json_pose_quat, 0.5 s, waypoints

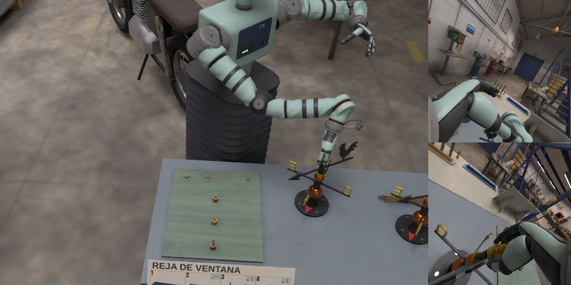R 578 -113 1002, 1 0 -100, 26 -97 0, 27, tips 15 19 103, 20 59 105, 5 59 105. L 452 120 1321, 13 -94 -31, -99 -13 -3, 81, tips 13 10 103, 18 -89 104, 3 -89 105. Base. Camera 1112 -1195 2124, -52 51 -68, 67 74 4
{"right": {"position": [0.578, -0.113, 1.002], "rotation": [0.001, -0.991, -0.131, -0.003], "gripper": 0.027, "thumb": [0.015, 0.019, 0.103], "index": [0.020, 0.059, 0.105], "middle": [0.005, 0.059, 0.105]}, "left": {"position": [0.452, 0.120, 1.321], "rotation": [0.381, 0.602, -0.539, 0.450], "gripper": 0.081, "thumb": [0.013, 0.010, 0.103], "index": [0.018, -0.089, 0.104], "middle": [0.003, -0.089, 0.105]}, "base": [0.000, 0.000, 0.000]}

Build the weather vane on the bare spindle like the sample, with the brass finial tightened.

{"right": {"position": [0.577, -0.114, 1.000], "rotation": [0.000, -0.787, -0.617, 0.001], "gripper": 0.028, "thumb": [0.013, 0.018, 0.104], "index": [0.020, 0.060, 0.105], "middle": [0.006, 0.060, 0.105]}, "left": {"position": [0.452, 0.119, 1.322], "rotation": [0.380, 0.602, -0.539, 0.450]}}
